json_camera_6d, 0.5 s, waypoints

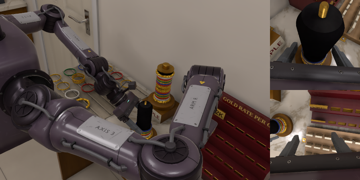R 175 149 853, -2 59 80, 78 52 -36, 78. L 32 127 1019, 68 71 18, -37 55 -75, 84. Base. Camera 797, 5 -79 -61
{"right": {"position": [0.175, 0.149, 0.853], "rotation": [0.629, -0.616, 0.474, 0.777, 0.517, -0.360], "gripper": 0.078}, "left": {"position": [0.032, 0.127, 1.019], "rotation": [0.632, -0.445, -0.635, -0.366, 0.550, -0.750], "gripper": 0.084}, "base": [0.000, 0.000, 0.000]}

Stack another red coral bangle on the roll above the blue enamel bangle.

{"right": {"position": [0.175, 0.148, 0.853], "rotation": [0.634, -0.612, 0.472, 0.773, 0.515, -0.371], "gripper": 0.078}, "left": {"position": [-0.018, 0.107, 1.042], "rotation": [0.630, -0.444, -0.637, -0.362, 0.558, -0.747], "gripper": 0.084}, "base": [0.000, 0.000, 0.000]}
